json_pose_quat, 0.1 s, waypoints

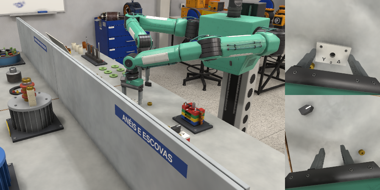R 492 -259 101, 0 0 -100, -12 99 0, 43. L 645 -177 39, 1 0 -100, 24 -97 0, 89. Base. Camera 1447 793 622, -61 -68 -40, -74 67 1
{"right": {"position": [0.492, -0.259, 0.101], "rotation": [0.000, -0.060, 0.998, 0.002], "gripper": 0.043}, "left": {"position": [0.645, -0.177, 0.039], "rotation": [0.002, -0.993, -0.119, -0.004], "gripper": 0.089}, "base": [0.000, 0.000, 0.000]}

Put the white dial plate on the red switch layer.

{"right": {"position": [0.492, -0.258, 0.101], "rotation": [0.001, -0.058, 0.998, 0.003]}, "left": {"position": [0.637, -0.149, 0.082], "rotation": [0.001, -0.993, -0.118, -0.001], "gripper": 0.079}}
